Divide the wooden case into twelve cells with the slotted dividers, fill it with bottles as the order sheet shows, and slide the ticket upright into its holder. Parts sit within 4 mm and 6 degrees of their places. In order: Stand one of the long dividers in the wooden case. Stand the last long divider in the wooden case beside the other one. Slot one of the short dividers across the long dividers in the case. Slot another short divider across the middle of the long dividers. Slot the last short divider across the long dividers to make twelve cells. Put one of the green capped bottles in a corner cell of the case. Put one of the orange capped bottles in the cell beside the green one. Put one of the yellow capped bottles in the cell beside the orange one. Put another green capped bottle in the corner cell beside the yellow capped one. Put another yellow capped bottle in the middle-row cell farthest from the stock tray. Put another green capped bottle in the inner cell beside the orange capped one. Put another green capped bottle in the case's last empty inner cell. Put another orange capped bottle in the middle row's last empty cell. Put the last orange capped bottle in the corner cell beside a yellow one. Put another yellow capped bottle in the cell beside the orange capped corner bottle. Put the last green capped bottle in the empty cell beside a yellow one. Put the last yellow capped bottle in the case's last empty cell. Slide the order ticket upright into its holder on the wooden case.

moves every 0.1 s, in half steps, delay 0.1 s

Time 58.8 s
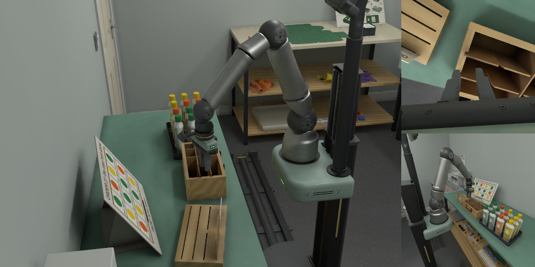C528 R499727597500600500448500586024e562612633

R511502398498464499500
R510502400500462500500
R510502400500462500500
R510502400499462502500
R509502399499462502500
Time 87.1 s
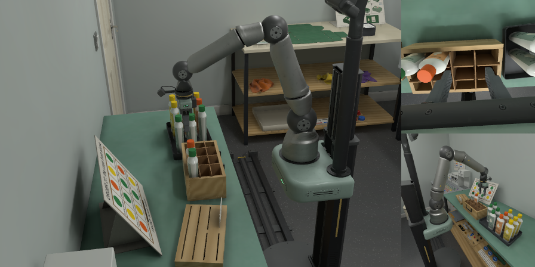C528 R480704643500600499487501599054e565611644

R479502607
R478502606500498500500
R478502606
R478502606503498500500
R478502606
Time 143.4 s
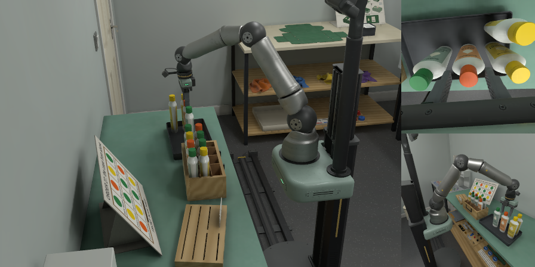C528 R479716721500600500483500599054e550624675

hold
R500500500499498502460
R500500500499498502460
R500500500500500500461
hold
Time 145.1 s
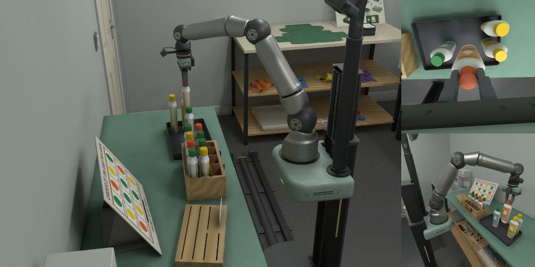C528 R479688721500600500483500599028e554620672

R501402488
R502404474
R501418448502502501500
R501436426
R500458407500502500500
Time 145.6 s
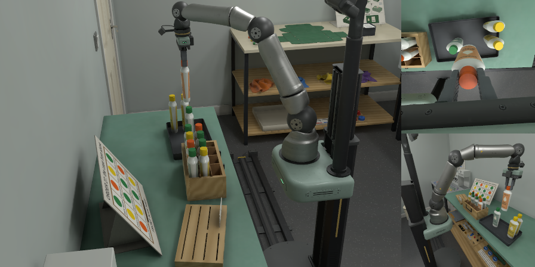C528 R479664712500600500485500599028e556618668

R497476400
R497490398500502500500
R500496397
R505500396
R508500396498502499500
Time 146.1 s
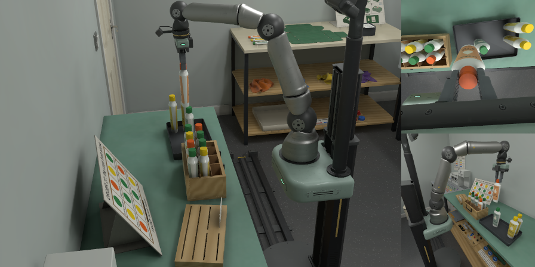C528 R479659685500600501486499599028e564612656

R513500397
R517502398500502500500
R523502400
R530500400
R536500402500502500500
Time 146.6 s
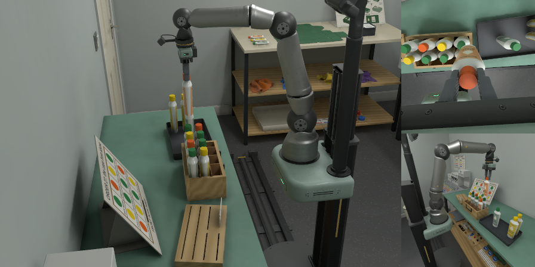C528 R484660656500600501488499599028e573608648

R539500405
R543500407498502499500
R545500407
R547502408
R549502409500502500500
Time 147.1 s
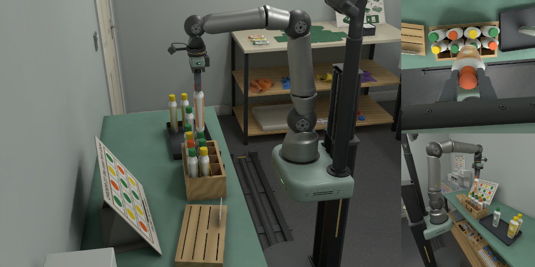C528 R496661630500600500489500599028e585606642

R549500409
R545500414
R535500431
R523500450500502500500
R512500474
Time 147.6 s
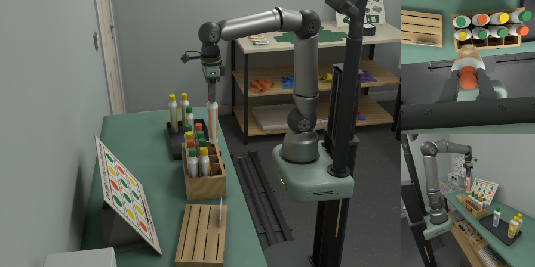C528 R508661608500600501490499600028e592606640

hold
hold
R499518502498498499500
R500542500497496500500
R500568500
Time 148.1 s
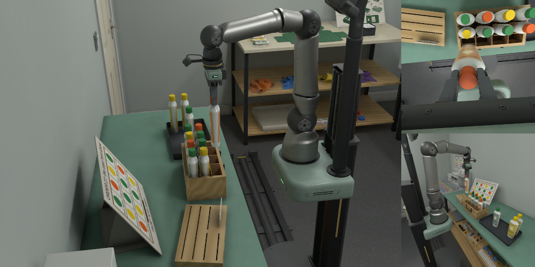C528 R508665606500600500490500600028e593606639

R500584500
R500590500
R500582500
R503568500
R500560500
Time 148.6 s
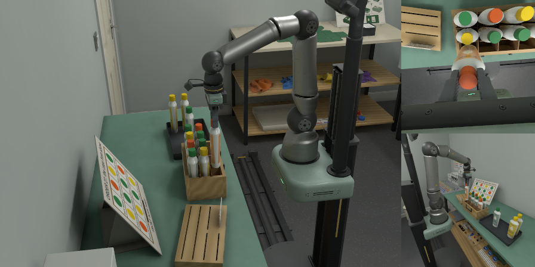C528 R509687606500600499489501599028e591606639

R500564500
R500572500
R500574500
R500570500
R502556501
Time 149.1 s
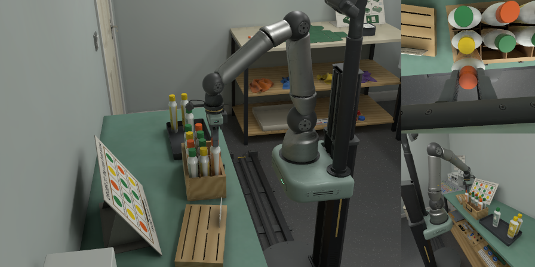C528 R508707606500600499489501599028e583607639

R502538501
R500516500
hold
hold
hold
R500500500500500500526
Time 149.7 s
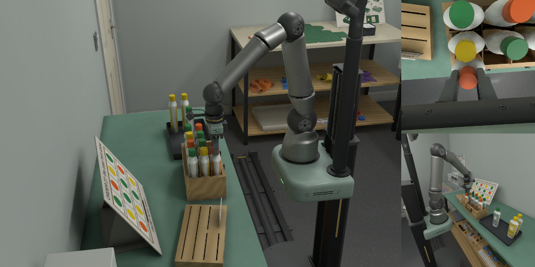C528 R508714606500600499489501599028e578607639

hold
hold
hold
hold
hold
R500476500
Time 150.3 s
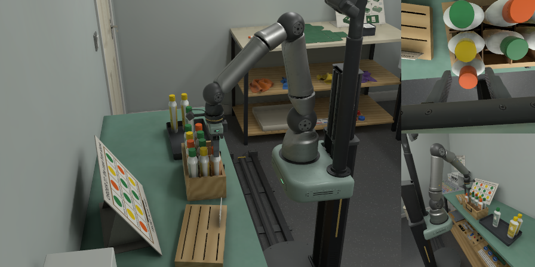C528 R508714606500600499489501599054e578607639

R500454507
R494454541
R485468579500498500500
R481484601
R482494607
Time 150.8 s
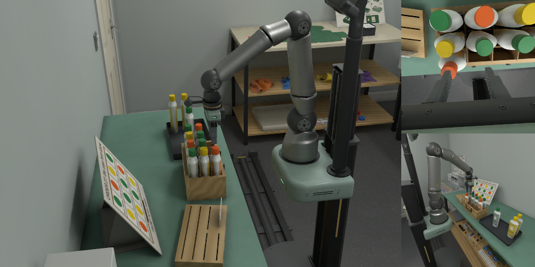C528 R506705618499600499489501599054e585606640

R484500608500498500500
R484502608
R481502608
R481502608501498498500
R481502608
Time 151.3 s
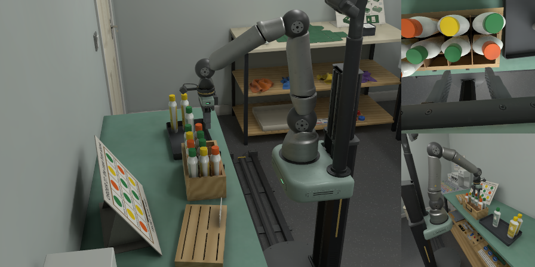C528 R501705648500600498487502599054e584606644

R479500607502498501500
R477502608
R475502606e461510535
R472502607501498498500e459512541
R474500608
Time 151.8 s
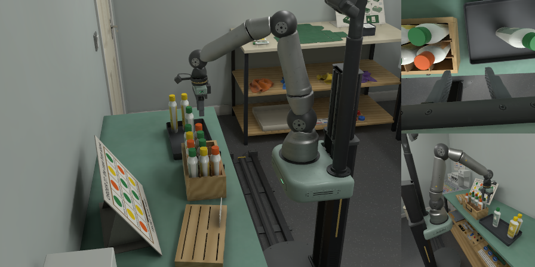C528 R495705677500600499486501599054e574608651

R471502606502498501500
R470502603
R469502604
R468502606502498501500
R466502605
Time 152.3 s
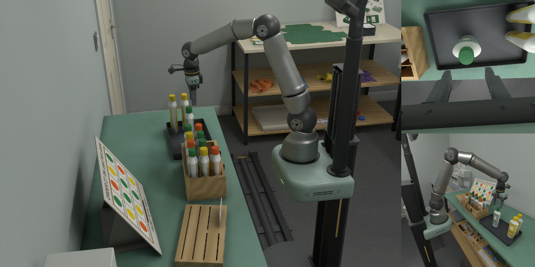C528 R487705706500600499484501599054e561614663

R467500603
R467500603500498500500
R468502599
R474504581
R482502557
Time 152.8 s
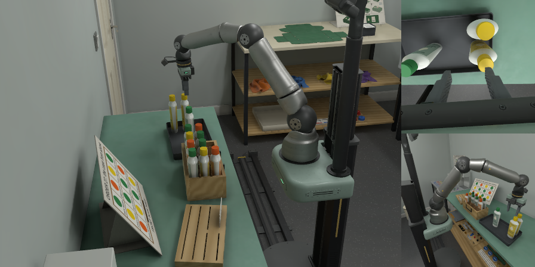C528 R478706734500600499482501598054e548626679

R493500530
R498500509
hold
hold
hold
hold
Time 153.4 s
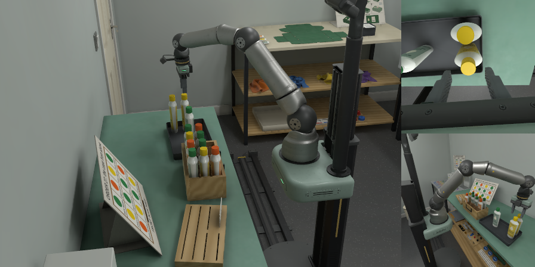C528 R476706740500600499482501598054e545631684

hold
R498500499
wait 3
R500520500501498498500
R500542500
R500548500
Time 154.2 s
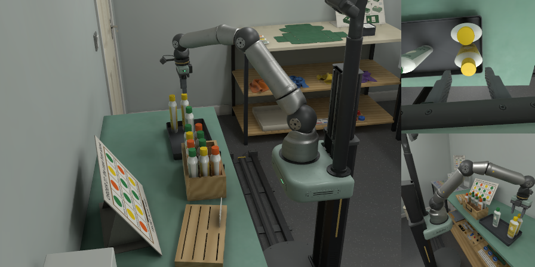C528 R476707739500600500482500598054e545631684

R502540501502500501500
R500524500
R500510500
hold
R500500500500500500460
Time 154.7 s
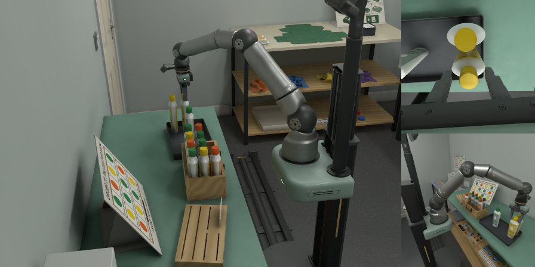C528 R476716739500600500481500598054e543633684

R500500500500500500460
R500500500500500500460
R500500500500500500490
R500500500500500500490
R500500500500500500490
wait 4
R500480500
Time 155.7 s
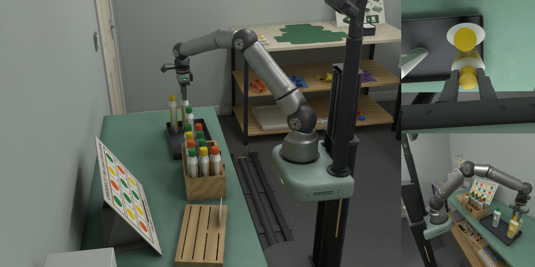C528 R476716740500600500482500598028e543633685

R500458500
R500430500
R500412500
R500402500
R500400500
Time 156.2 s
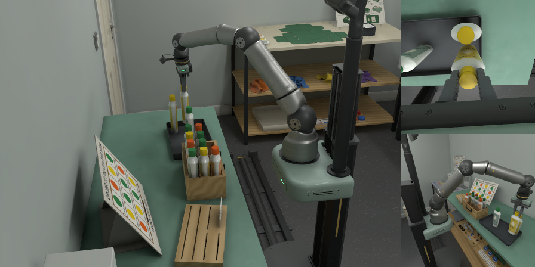C528 R476702740500600500482500598028e545630683

R500398490
R504398475500502500500
R507408455
R508420436500502500500
R508436416500502500500
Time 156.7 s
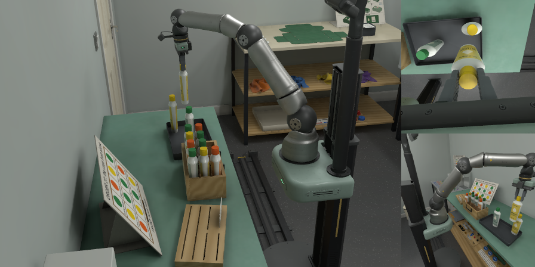C528 R477675734500600500482500598028e548627679

R507450405500502500500
R509464399500502500500
R508474396
R512482394500502500500
R513488392
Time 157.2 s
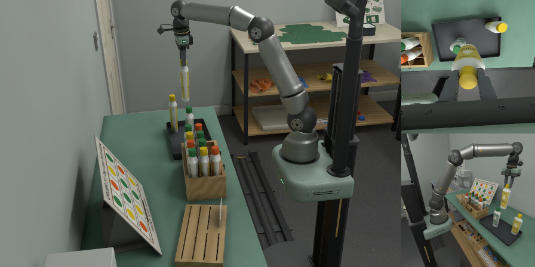C528 R479663708500600501484499599028e557616664

R518492393499502502500
R521494396
R525496396498502499500
R528498396
R533500397498502499500
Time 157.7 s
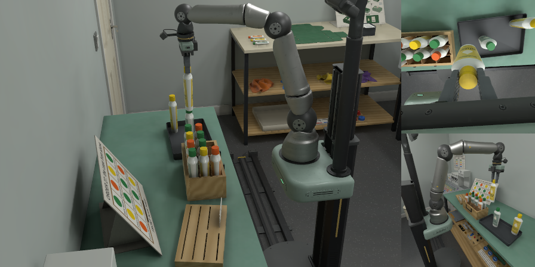C528 R484661679500600500486500599028e571609652

R536498399500502500500
R537498400500502500500
R540498400
R545498401498502499500
R545498401
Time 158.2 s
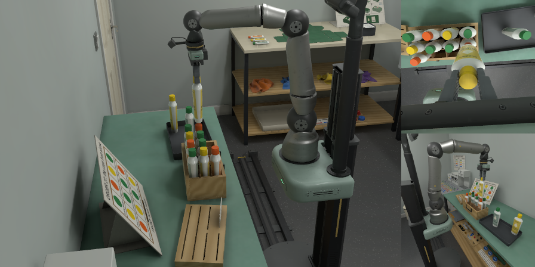C528 R495661651500600500488500599028e585606644

R543498403500502500500
R540498407
R532500424500502500500
R521500446
R510498473
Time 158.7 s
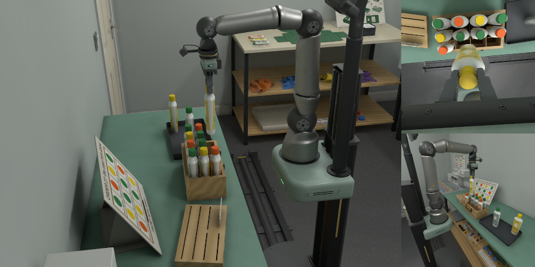C528 R506662626500600501490499599028e595606640

R503498492
hold
hold
R497518500
R497542500498498499500
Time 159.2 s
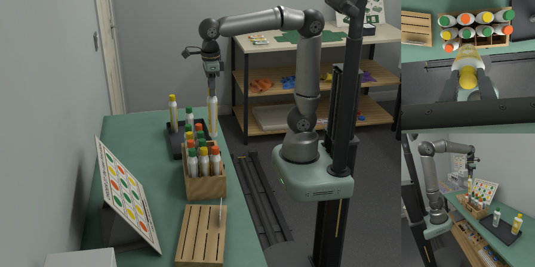C528 R507662622500600500490500600028e596606640

R497570500
R500586500499498502500
R502590501
R502582501
R500570500
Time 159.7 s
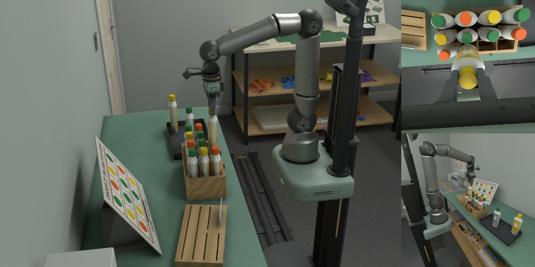C528 R507683623500600499489501599028e594606640

R501560498
R501564498
R500572500
R499576502
R502570501
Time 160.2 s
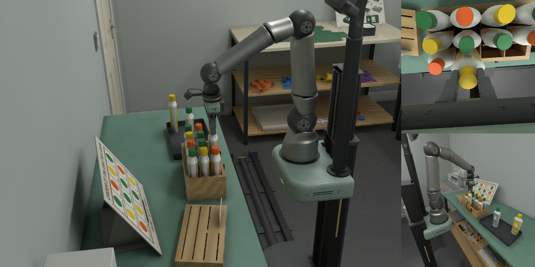C528 R507703622500600499489501599028e588606641

R500554500
R500536500
R500518500
hold
hold
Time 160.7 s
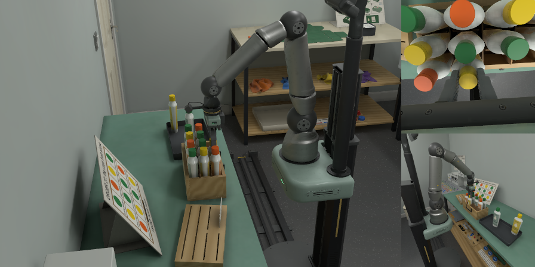C528 R507714623500600499489501599028e581607641

R500500500500500500526
hold
hold
hold
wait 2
R500476500
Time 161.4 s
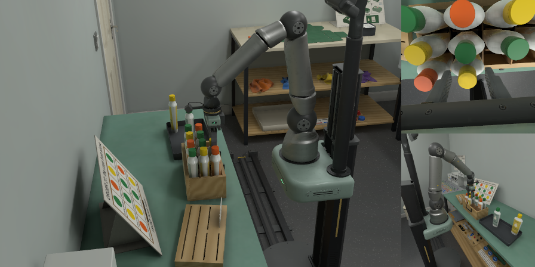C528 R507714623500600499489501599054e581607641

R498454506
R490454537
R479468572500498500500
R473484592
R471496598
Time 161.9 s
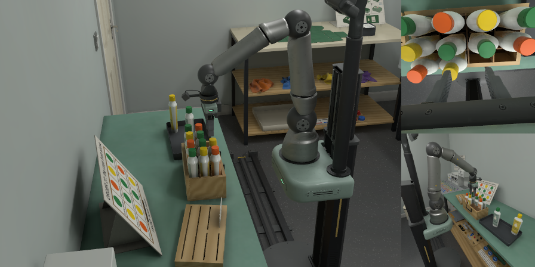C528 R504705633500600499488501599054e585606642

R468502599501500498500
R468502599
R471502598500498500500
R471502598
R469502597502498501500e463510532
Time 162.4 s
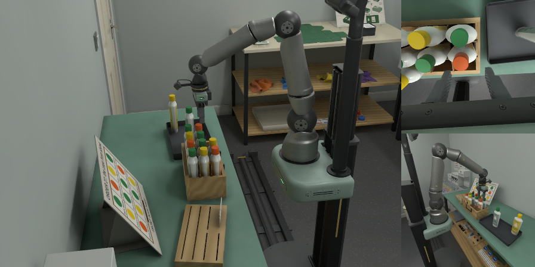C528 R495705660500600499487501599054e577608647

R469502597e462512537
R470502600
R470502600
R471502598
R473502592503498500500
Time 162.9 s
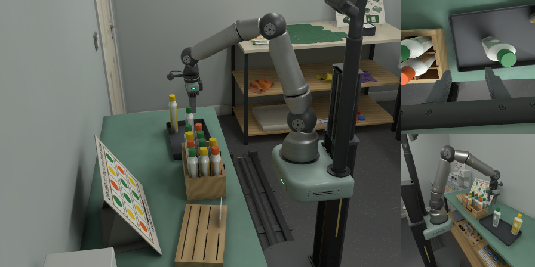C528 R487705687500600499486501599054e566611656

R477502573
R483502552
R492500527
R497500508
hold
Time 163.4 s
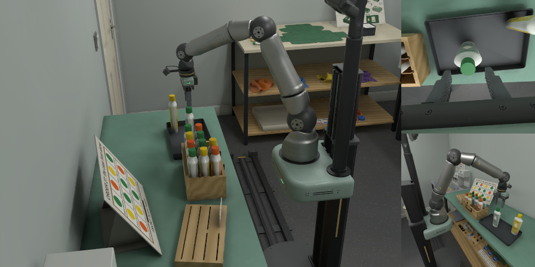C528 R482706702501600500485500599054e558616664

hold
R500520500499500502500
R500542500499498502500
R500548500
R501542498
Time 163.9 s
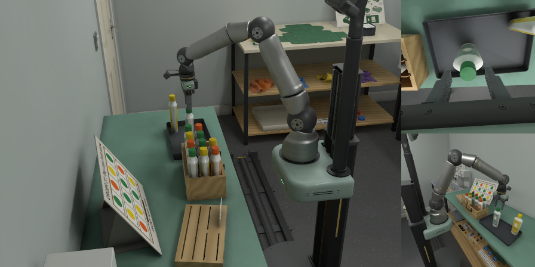C528 R482712702500600500484500599054e557617665

R501526498
hold
hold
R500498500500500500460
R500500500500500500460
R500500500500500500460
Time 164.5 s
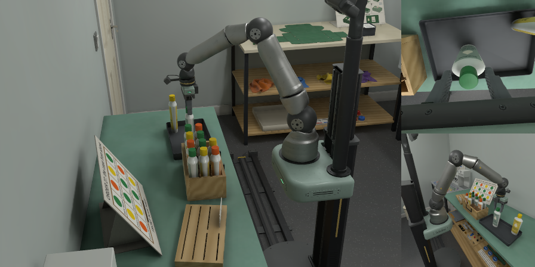C528 R482716702500600500484500599054e555618666

R500500500500500500472
hold
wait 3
R500482500
R500458500
R500430500
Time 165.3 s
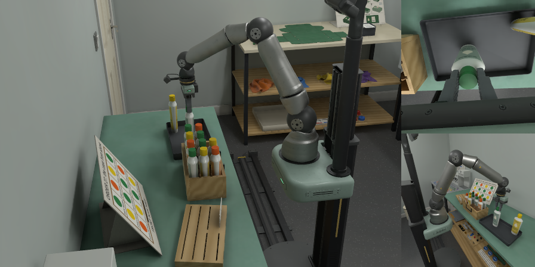C528 R482713702500600500484500599028e555617665

R500412500
R499402502
R500402500
R502402491
R504402481500502500500
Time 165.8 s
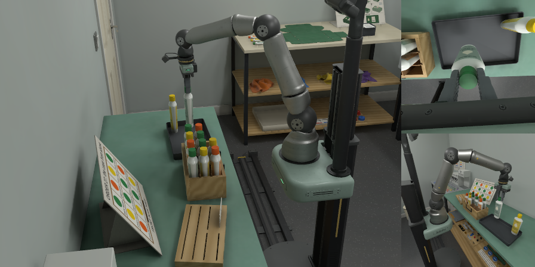C528 R482689702500600500484500599028e561614662

R508408463
R513420447500502500500
R516434429500502500500
R517448418500504500500
R520462410
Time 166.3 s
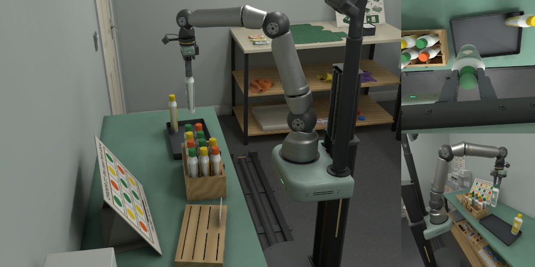C528 R485667688500600500486500599028e568610655

R525474406
R531482406498502499500
R535488406
R540494407500502500500
R543496410
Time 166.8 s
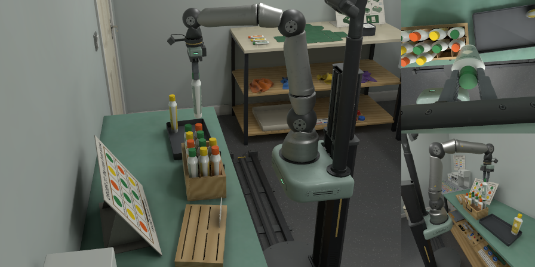C528 R494662662500600500488500599028e581607647

R545498411500502500500
R544498415498504499500
R535498434
R524498455
R512500477
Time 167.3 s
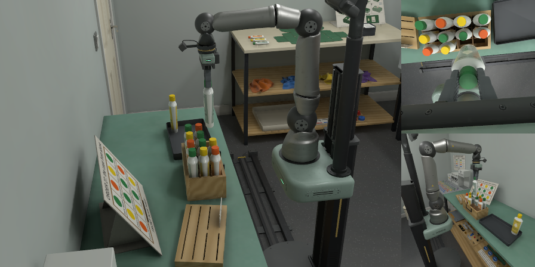C528 R505661641500600500490500600028e594606641

hold
hold
hold
R498518499
R497542500500500503500
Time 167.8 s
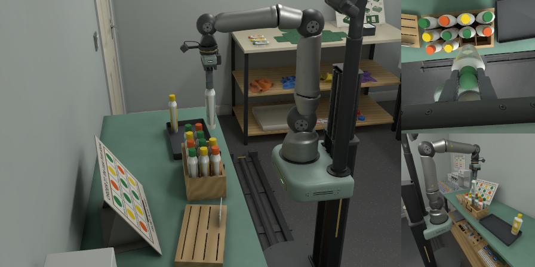C528 R506662639500600500490500600028e596606641

R497570500
R500586500
R500590500
R502582501
R503568500
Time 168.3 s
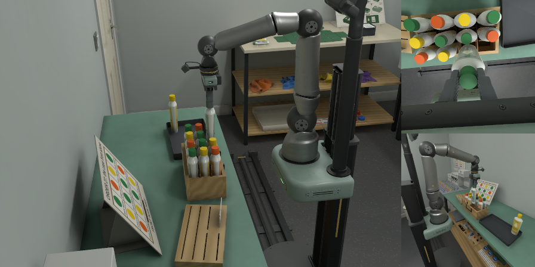C528 R505683639499600500490500600028e595606641

R500560500
R500564500
R500572500
R500574500
R500570500
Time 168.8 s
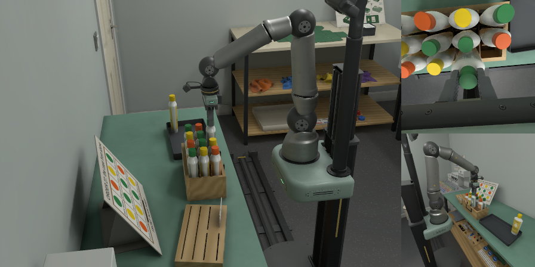C528 R505703639499600500491500600028e589606642

R502554501
R503536500
R501518498
hold
hold
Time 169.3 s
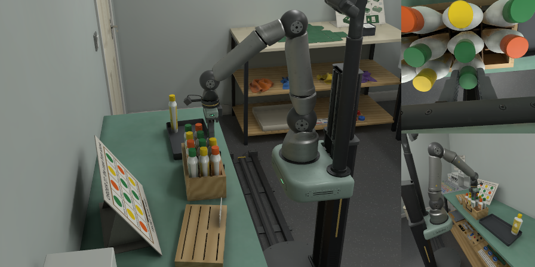C528 R505714639499600500491500600028e582607643

R500500500500500500526
hold
hold
hold
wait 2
R500476500
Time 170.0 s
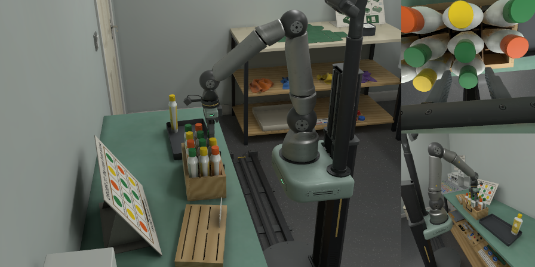C528 R505714639499600500490500600054e582607643

R497452508
R488452539
R476468572
R469484592500498500500
R467496598
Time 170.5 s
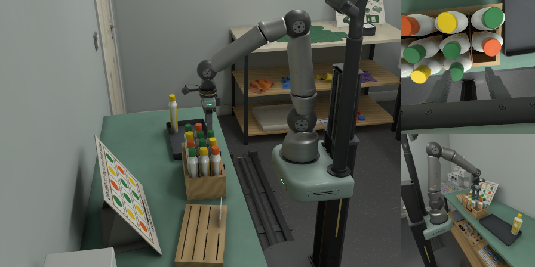C528 R502705647499600500490500600054e584606644

R465502599500498500500
R465502599500498500500
R465502599500498500500e455514539
R464502598501498498500
R461502598502496501500
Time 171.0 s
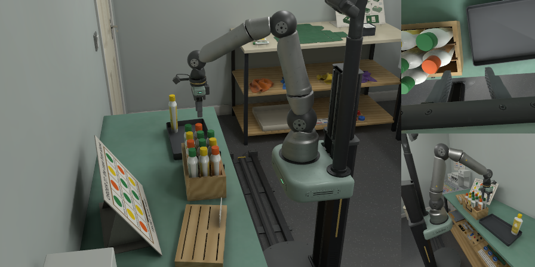C528 R493705674500600499488501599054e572609652

R458502596502496501500
R458502596
R455502593500498500500
R455502593
R452502594502498501500
